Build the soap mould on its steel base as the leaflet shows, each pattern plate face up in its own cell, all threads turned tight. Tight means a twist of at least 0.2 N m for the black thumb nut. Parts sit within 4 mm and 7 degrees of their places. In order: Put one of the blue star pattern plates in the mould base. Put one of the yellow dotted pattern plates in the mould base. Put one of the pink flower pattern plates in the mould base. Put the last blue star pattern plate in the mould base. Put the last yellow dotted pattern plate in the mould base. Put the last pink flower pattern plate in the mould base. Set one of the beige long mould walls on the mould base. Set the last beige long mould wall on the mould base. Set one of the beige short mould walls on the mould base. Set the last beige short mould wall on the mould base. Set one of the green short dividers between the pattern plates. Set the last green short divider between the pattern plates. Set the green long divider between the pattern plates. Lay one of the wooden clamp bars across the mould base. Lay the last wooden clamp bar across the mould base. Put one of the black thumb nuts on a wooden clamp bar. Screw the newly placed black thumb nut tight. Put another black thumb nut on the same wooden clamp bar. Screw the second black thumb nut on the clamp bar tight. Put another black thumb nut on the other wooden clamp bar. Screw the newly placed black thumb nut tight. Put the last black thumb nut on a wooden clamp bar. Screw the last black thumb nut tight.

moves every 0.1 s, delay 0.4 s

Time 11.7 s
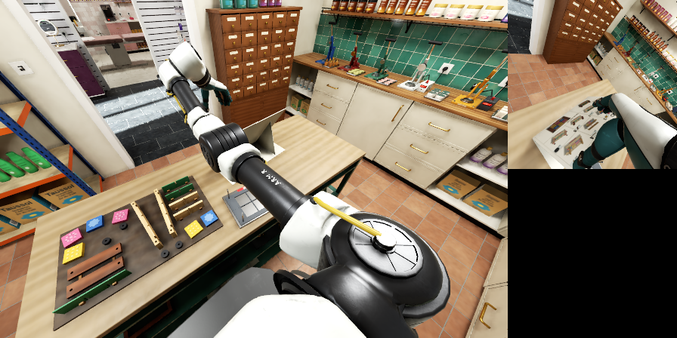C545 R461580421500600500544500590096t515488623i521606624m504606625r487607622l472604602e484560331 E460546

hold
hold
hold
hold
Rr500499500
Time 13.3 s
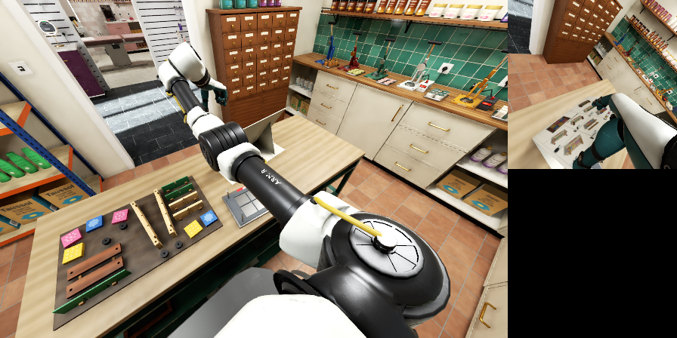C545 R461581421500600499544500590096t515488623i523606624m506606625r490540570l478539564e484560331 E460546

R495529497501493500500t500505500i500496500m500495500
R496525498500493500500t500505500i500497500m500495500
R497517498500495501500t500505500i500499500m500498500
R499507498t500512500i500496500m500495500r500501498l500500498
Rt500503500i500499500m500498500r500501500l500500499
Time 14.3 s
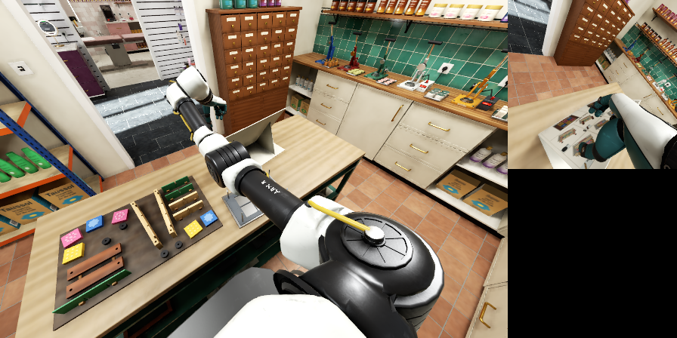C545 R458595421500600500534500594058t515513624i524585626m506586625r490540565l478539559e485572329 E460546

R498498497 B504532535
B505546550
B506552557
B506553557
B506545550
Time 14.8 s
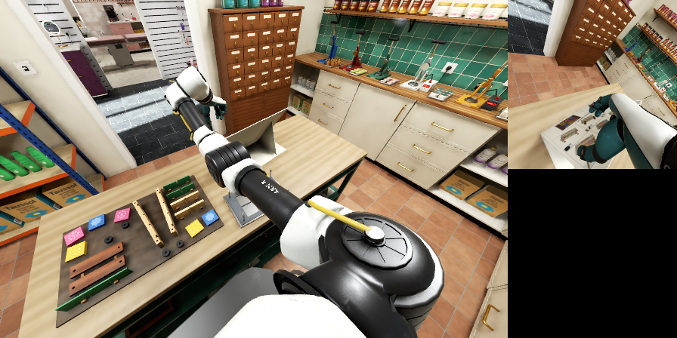C545 R458595421499600500534501594064t515507624i524587626m506586625r490540566l478539560e483572328 E460546

R510499502500500500500 B504532536
B502515518
B503511514
B508521526
B514536544
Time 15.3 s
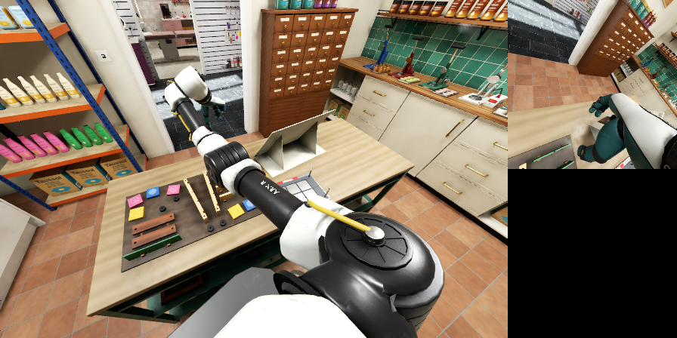C545 R459595421500600500534500594064t515507624i524587626m506586625r490540566l478539560e488572330 E460546

B518547555
B520551559
B518547555
B514536543
B507520524
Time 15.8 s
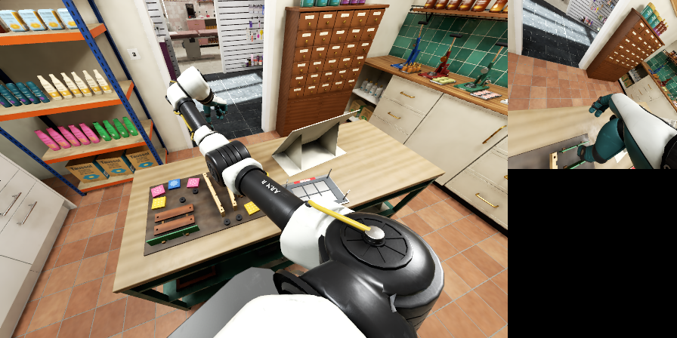C545 R457595421499600499534501594064t515507624i524587626m506586625r490540566l478539560e480572328 E460546

hold
hold
hold
hold
hold
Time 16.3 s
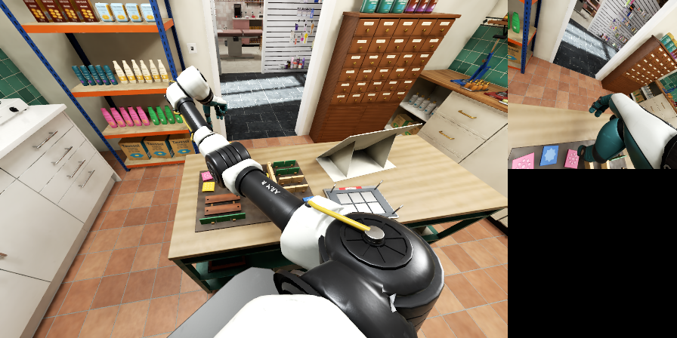C545 R461595421501600500534499594064t515507624i524587626m506586625r490540566l478539560e490573331 E460546

hold
hold
hold
hold
hold
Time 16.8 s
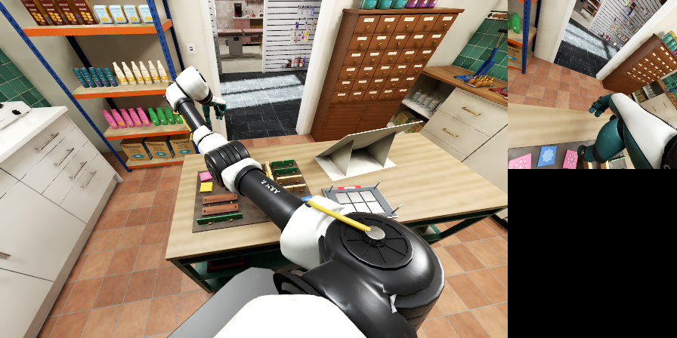C545 R458595421500600500533500594064t515507624i524587626m506586625r490540566l478539560e484572329 E460546

R499500497
R498510495500496500500
R498523492500492500500
R499541490500487500500
R499552488500483500500
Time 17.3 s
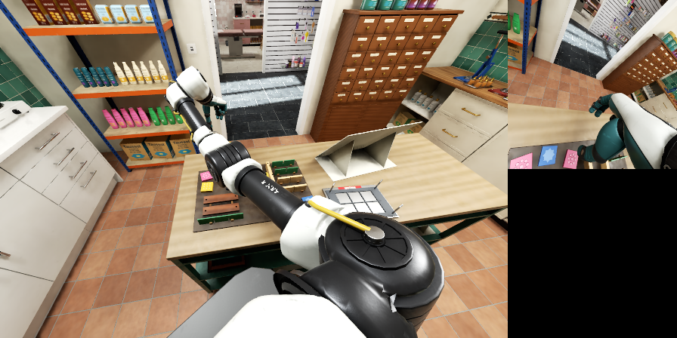C545 R458595421500600500534500594064t515507624i524587626m506586625r490540566l478539560e485572329 E460546

R498560486500481500500
R497559485501481500500
R497556486501482500500
R498548488500485500500
R499534491500489501500
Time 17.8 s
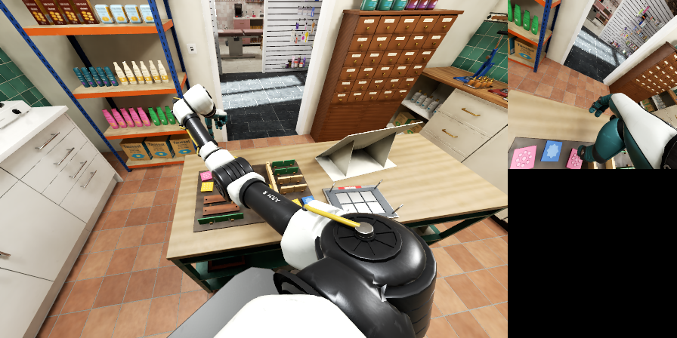C545 R458610418500600500518500598064t515507624i524587626m506586625r490540566l478539560e489586326 E460546

R499523493500492501500
R499511496
hold
R500498499
hold
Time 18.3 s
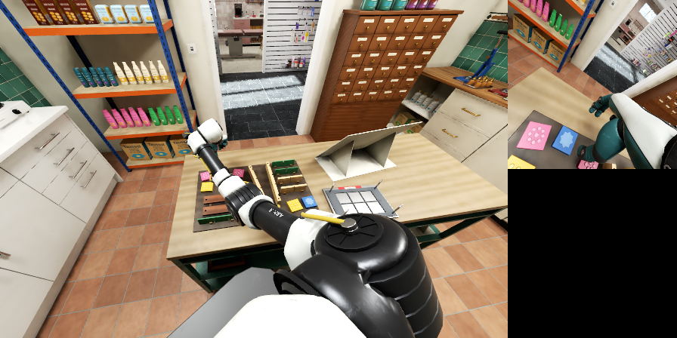C545 R457636413500600500490500600064t515507624i524587626m506586625r490540566l478539560e496602318 E460546

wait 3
R500498499
hold
hold
R500509498
R500521497
R500532495500501499500
R500534496
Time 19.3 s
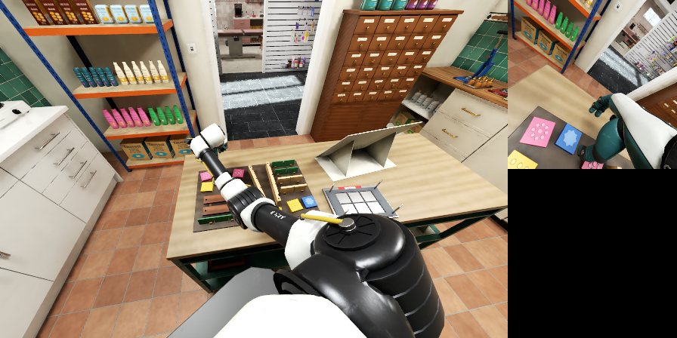C545 R456639412500600500487500599064t515507624i524587626m506586625r490540566l478539560e497603318 E460546

R500530496500501500500
R500521496
R500510497
hold
hold
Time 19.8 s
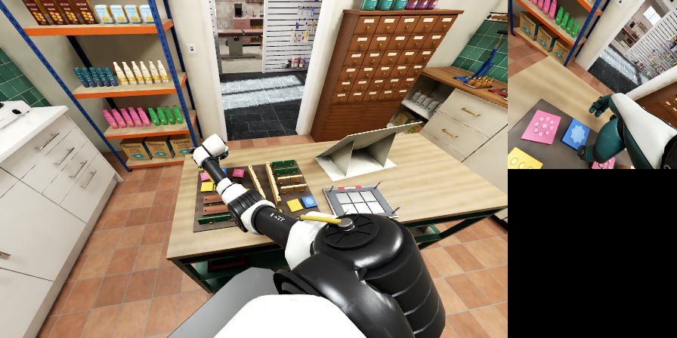C545 R456652411501600500488500599064t515507624i524587626m506586625r490540566l478539560e497605316 E460546

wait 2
R500506498501501500500
R501514497501502500500
R501519497
R500515498
R499508499
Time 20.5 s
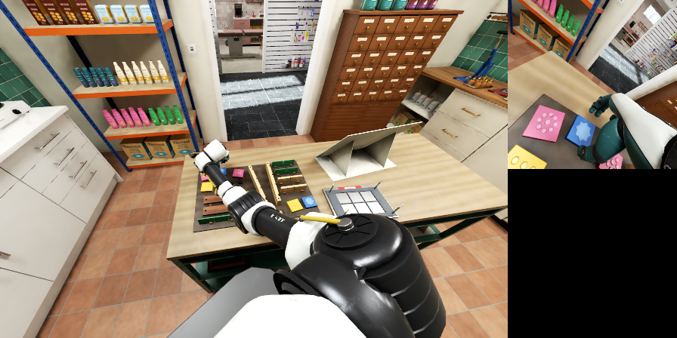C545 R457657411500600500488500599064t515507624i524587626m506586625r490540566l478539560e497606316 E460546

hold
hold
Rt500506500i500495500m500494500
Rt500512500i500489500m500489500
Rt500501500i500497500m500497500
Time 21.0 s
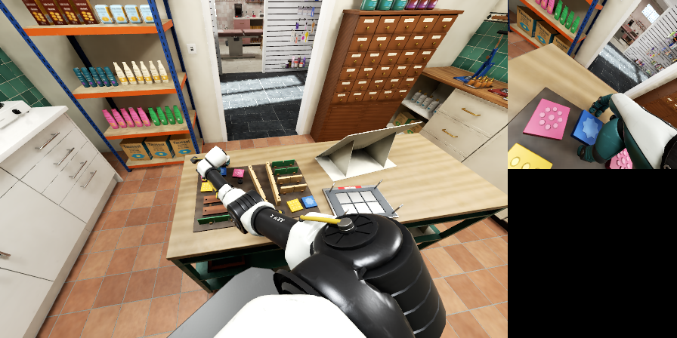C545 R457664411500600500490500599064t515507624i524587626m506586625r490540566l478539560e497606315 E460546

Rt500504500i500500499m500499500r500500499l501500499
Rt500510499i499499500m500497499r500500497l501500497
Rt501515498i499495499m500494498
Rr500500497l501500497
Rt500514498i500491499m500491498r500500497l501500497
hold
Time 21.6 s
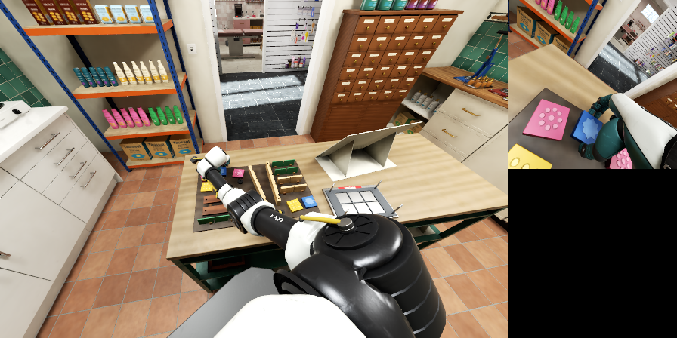C545 R457664411500600500490500599053t515513624i524582625m506581626r490540565l479539559e497605315 E460546

R500498498m500491499r500500497l500500498
Ri499493500l500500498
Rr500501497l500501498
hold
hold
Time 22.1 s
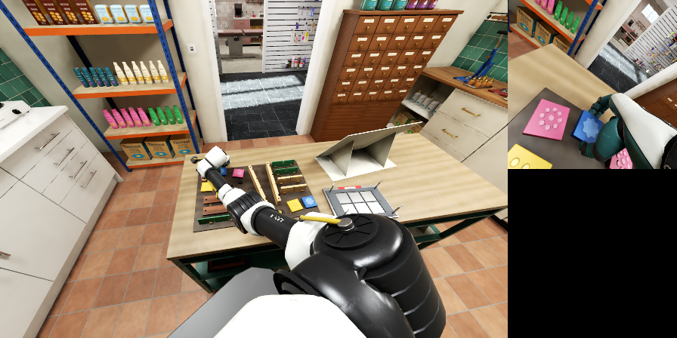C545 R457664411500600500490500599051t515514624i524580625m506581625r490540561l479539555e497605315 E460546

R500488499r500501498l500501499
R500476499
R500459499
R503451497i500493499r499501499l500501499
R514449494500497500500
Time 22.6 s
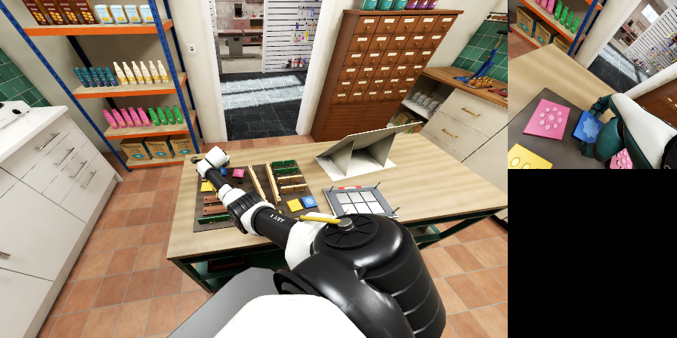C545 R457664410500600501490500599051t515514624i523580625m506580625r490541558l479540552e497606315 E460546

R529458489499494500500
R547475484499490500500
R560489480500488500500
R568498477500487500500
R567498477500486500500
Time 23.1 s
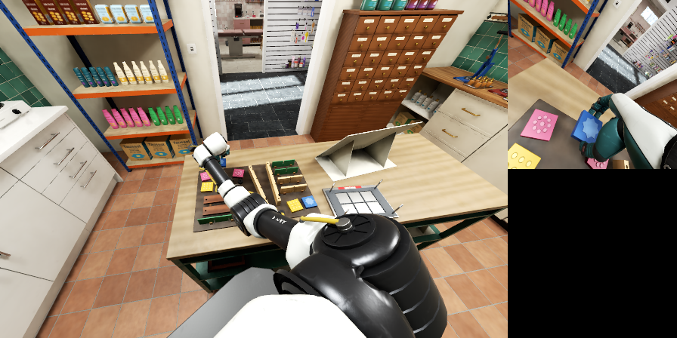C545 R460644409500600501488499599051t515514624i524580625m506580625r490542556l478542551e499608315 E460546

R562498478499487499500
R555499480499488499500
R541499484499491500500
R529499488499494500500
R514498494
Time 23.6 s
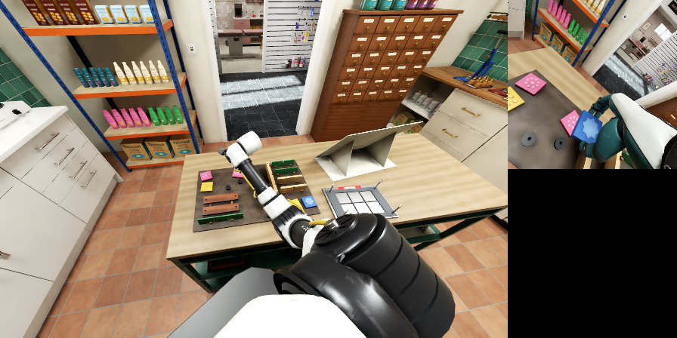C545 R489640400500600501468499595051t515514624i524580625m506580625r490542556l478542551e530619311 E460546

R505498498500499500500
hold
Rt502515498r500501500
hold
hold
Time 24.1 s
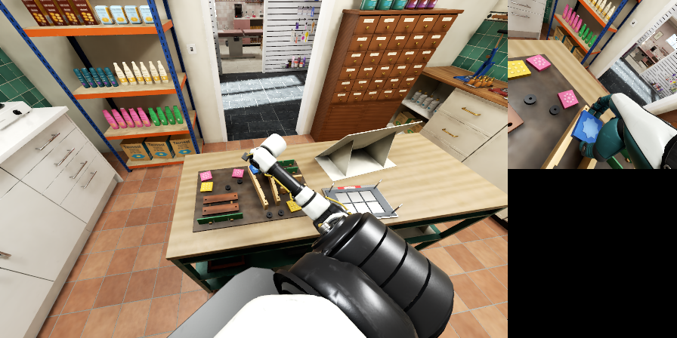C545 R504640394500600500457500590051t515514624i524580625m506580625r490542556l478542551e560614310 E460546

hold
R499499499
hold
hold
hold
B498499498
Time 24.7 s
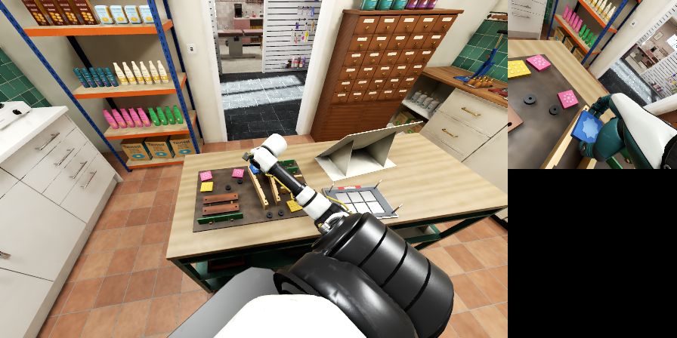C545 R504640394500600501457500590051t516514624i524580625m506580625r490543556l478542551e561614310 E460546

B493497493
B486493485
Rt500515498 B477488477
B470485469
B464482463
B459480458
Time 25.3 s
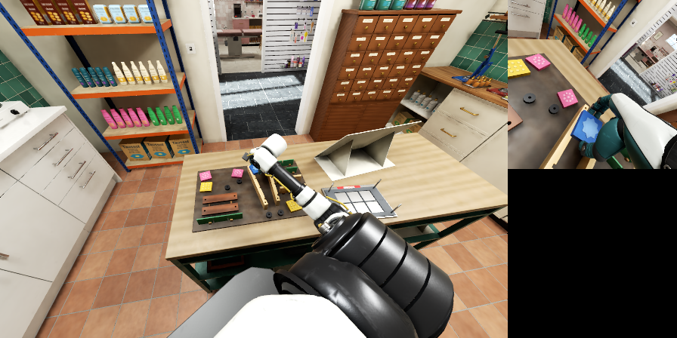C545 R505641394500600500457500590051t516514624i524580625m506580625r490543556l478542551e562614309 E460546

B455478455
B454478454
B454478454
B456479455
B458480457
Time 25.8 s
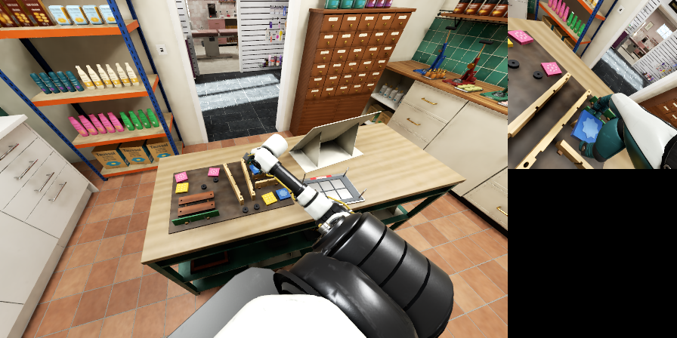C545 R505640394500600500457500590051t516514624i524580625m506580625r490543556l478542551e562614309 E460546

B463482461
B469485468
B476488475
B484492483
B492495491
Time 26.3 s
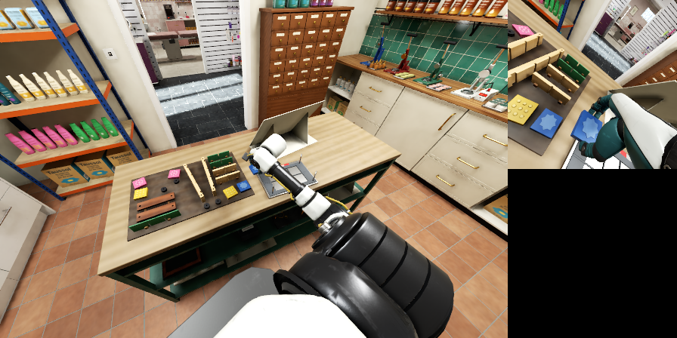C545 R504640394500600501457499590051t516514624i524580625m506580625r490543556l478542551e562614308 E460546

hold
hold
hold
hold
hold
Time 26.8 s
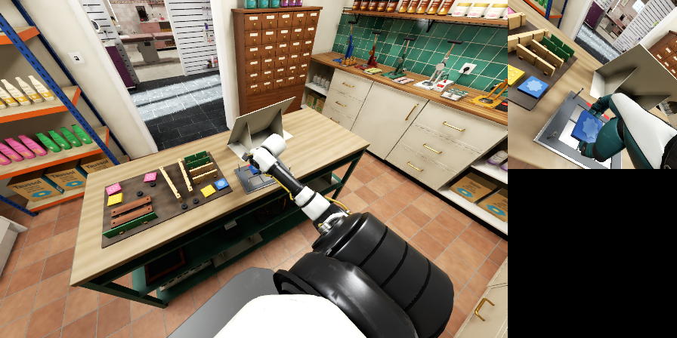C545 R503640395500600501457499590051t516514624i524580625m506580625r490543556l478542551e558614310 E460546

R501509499
R500521500
R499533501
R499534502500499500500
R499530501
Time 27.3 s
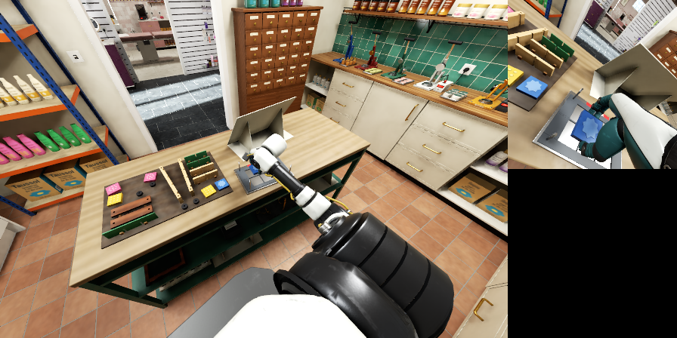C545 R504640394500600501457500590051t516514624i524580625m506580625r490543556l478542551e561614310 E460546

R500521500
R500510500
hold
R499498499
hold
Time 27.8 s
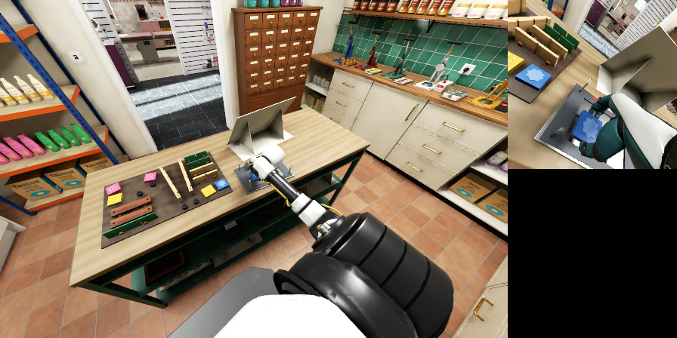C545 R505655395500600500456500590051t516514624i524580625m506580625r490543556l478542551e557618306 E460546

hold
Rt499515498
hold
hold
R499499500
R499501500
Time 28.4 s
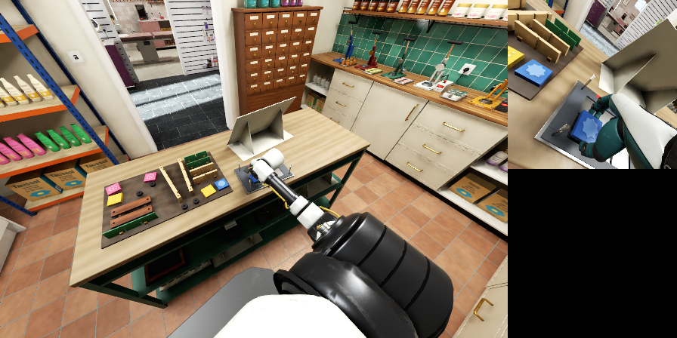C545 R505658396500600500456500590051t515514624i524580625m506580625r490543556l478542551e556619305 E460546

R499505500
R500508499
R500508499
R499506499t502515498
R499503499
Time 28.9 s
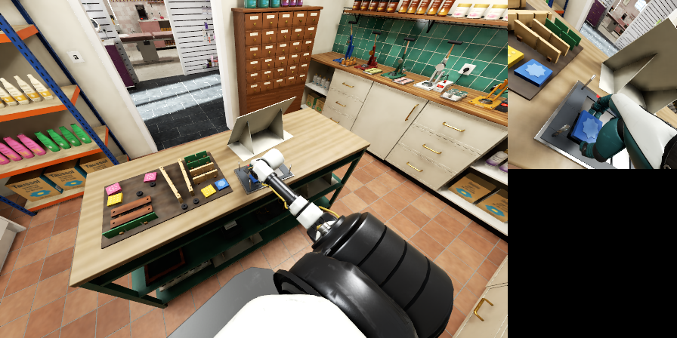C545 R504658396500600500456500590051t514514624i524580625m506580625r490543556l478542551e555619305 E460546

hold
hold
hold
Rt500507500i500497500m500496500
Rt499500500i500499500m500499500
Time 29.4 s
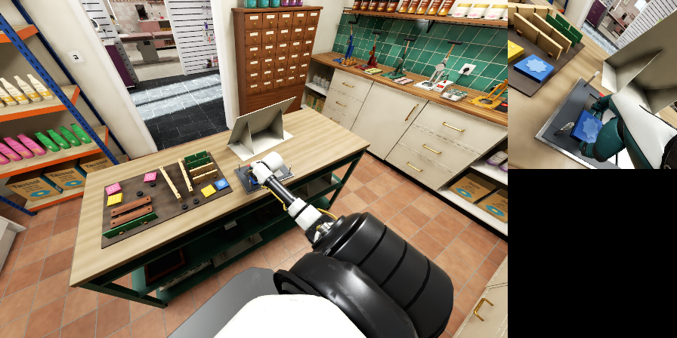C545 R504662396500600500456500590051t515514624i524580625m506580625r490543556l478542551e554620304 E460546

Rt500498500i500502500m500502500
Rt500496500i500504500m500504500
Rt500494500i500507500m500507500r500499502l500499501
Rt500495500i500505500m500505500r500500504l501497503
Ri500502500m500502500r500499504l500499504
Rl500499503
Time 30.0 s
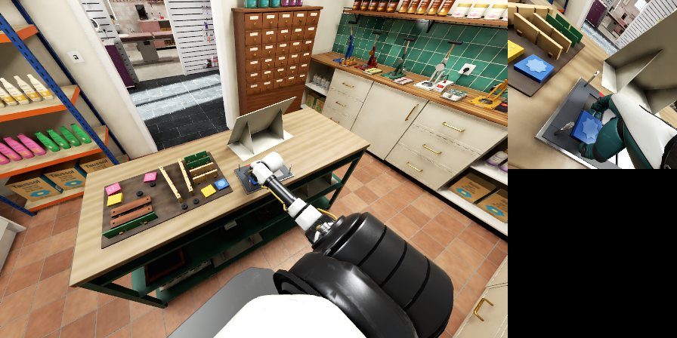C545 R504662396500600500456500590055t515512624i524582625m506582626r490543556l478542551e554620304 E460546

R500492499t500501500r500497504l500501504
R500479499t500501500r500498504l501499504
R499464499r500499505l501499504
R499452499r500500502
R487453495500498500500r500500502
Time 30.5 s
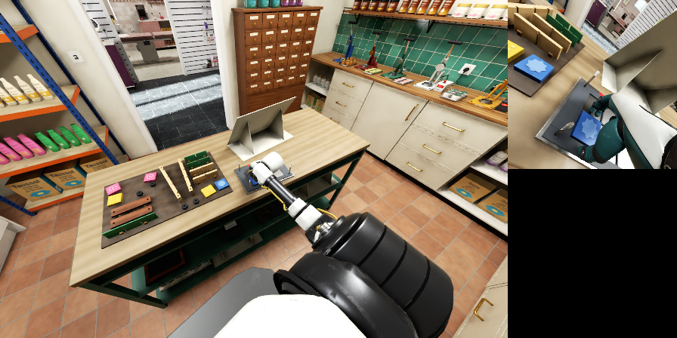C545 R504662396500600500456500590065t515506624i524587625m506587626r490542561l478540555e554620304 E460546

R468464490500496500500
R462481488499496500500
R475491492
hold
hold
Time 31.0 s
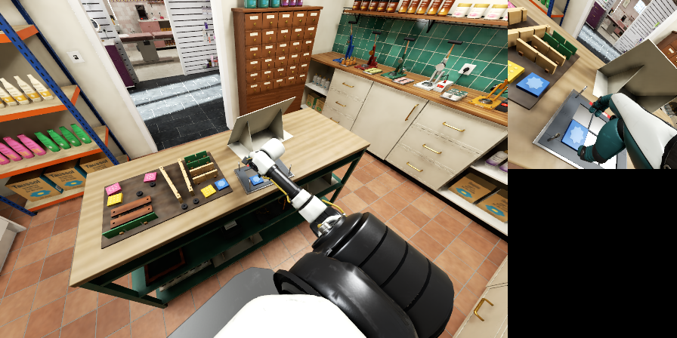C545 R501644395500600501455499589064t515507624i524587625m506587626r490540566l479539559e557616308 E460546

hold
hold
R475499491500497500500
R451498484500495500500
R434498479500493500500
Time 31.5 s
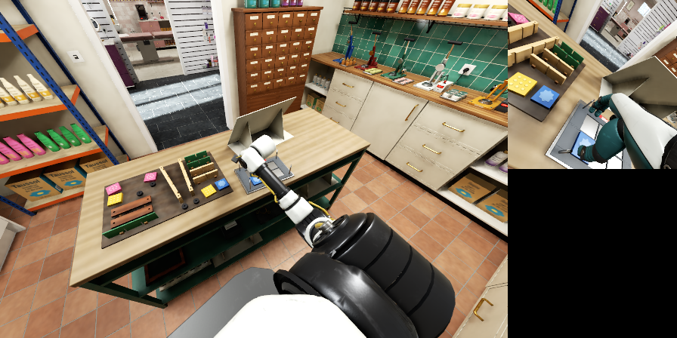C545 R494641392500600500452500588064t515507624i524587625m506587626r490540566l479539560e547619309 E460546

R435498479500493500500
R436498480500493500500
R439499480501493500500
R441502480501494500500
R447509482500494500500
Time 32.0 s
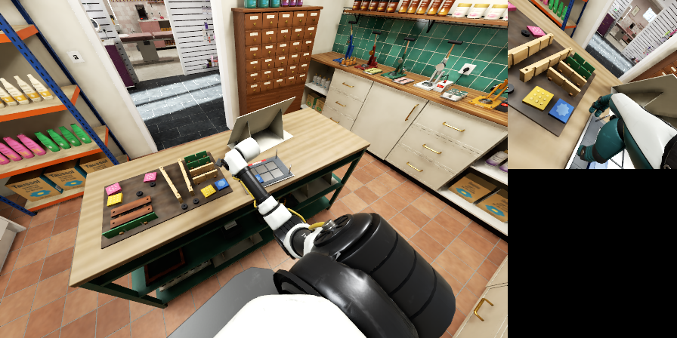C545 R473641386500600500445500584064t515507624i524587625m506587626r490540566l479539560e524623303 E460546

R464522488
R483534494
R497534497
R501525499
R501512499
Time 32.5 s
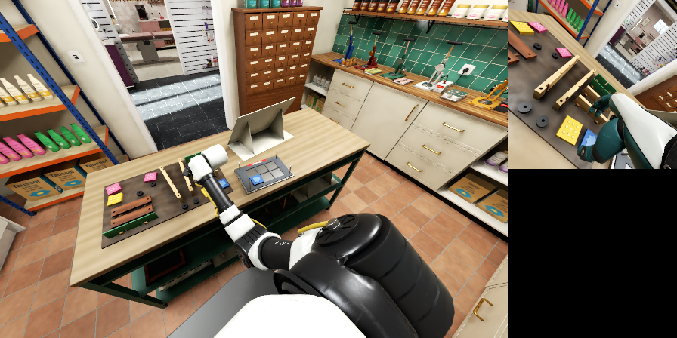C545 R448644378500600499438500578064t515507624i524587625m506587626r490540566l479539560e503621296 E460546

hold
hold
hold
hold
R502507500501500500500
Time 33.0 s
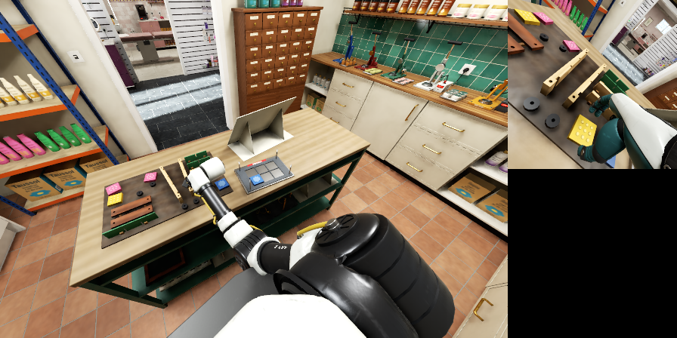C545 R445656378500600500437500578064t515507624i524587625m506587626r490540566l479539560e502622293 E460546

R503515502
R503520501
R501516500
R500510498
hold
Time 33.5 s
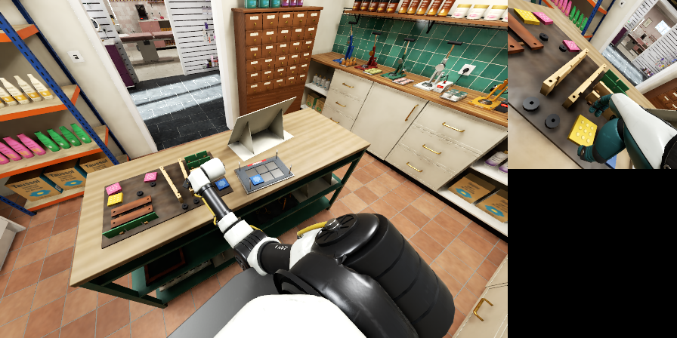C545 R446658378500600500437500578064t515507624i524587625m506587626r490540566l479539560e502622293 E460546

hold
Rt500506500i500494500m500494500
Rt500502500i500499500m500499499
Rt500507500i499497500m500497499r500501499l500500499
Rt500504500i500495500m500495500l500501500
Rt500504500i500495500m500495500
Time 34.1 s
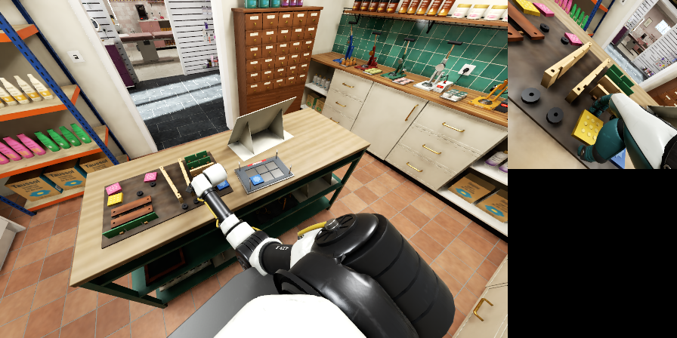C545 R446664378500600500437500578064t515507624i524587625m506587626r490540566l479539560e503623292 E460546

Rt500499500i500499500m500500501r500500501l500500501
R500498499t500506500i500499500m500499500r500499500l501500500
Rt501512499i499496500m500496499r500500497l501500498
Rt501516498i499494499m500493498
Rt501514498i499493499r500500497l501500497
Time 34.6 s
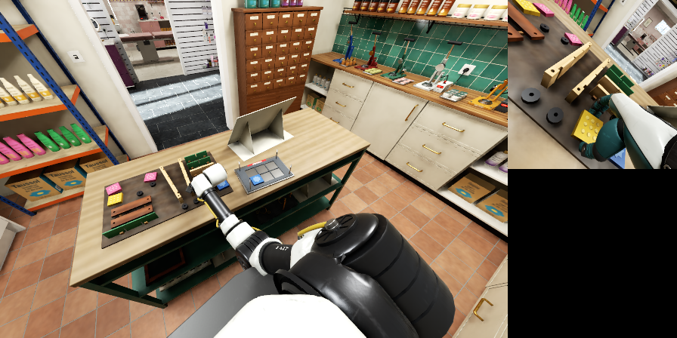C545 R446664378500600500437500578053t515512625i524581625m506581625r490541565l478540559e503623292 E460546

Rt501515498i500492499m500492498r500500497
Rl500500498
Rr500500497l500500498
Rl500500498
Rr500501497l500501498
hold
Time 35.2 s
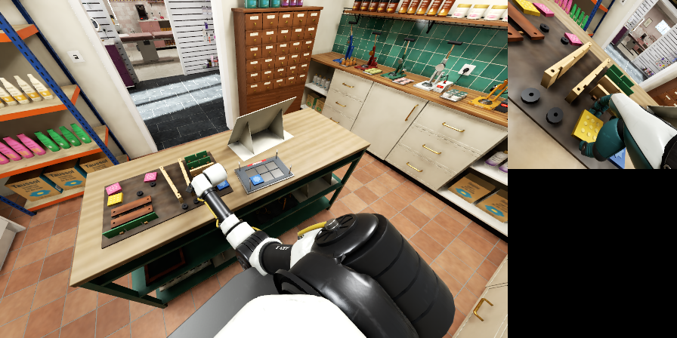C545 R446664378500600500437500578051t515515625i524581625m507581625r490540561l479540556e503623292 E460546

R500493499r500501498l500501498
R500483499
R499469499r500501498l500501498
R499457498
R504451501500504500500
R511452505500511500500r499501499
R521464511500520500500
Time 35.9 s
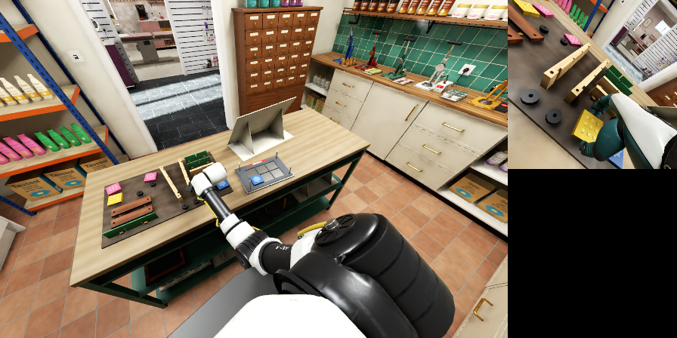C545 R446662378500600500437500578051t515515625i524581625m507581625r490541557l478541552e503623293 E460546

R529481516500528500500
R534493520500533500500
R535498521500535500500
R535498520500535499500
R535498520500536499500
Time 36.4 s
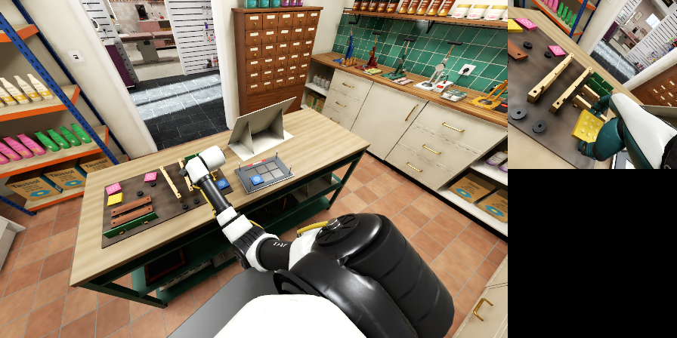C545 R450642381499600501449499586051t515515625i524581625m507581625r490542556l478542551e501621295 E460546

R534498520500535500500
R535498520500535500500
R536498520500535500500
R535498520500535499500
R535498520500535499500
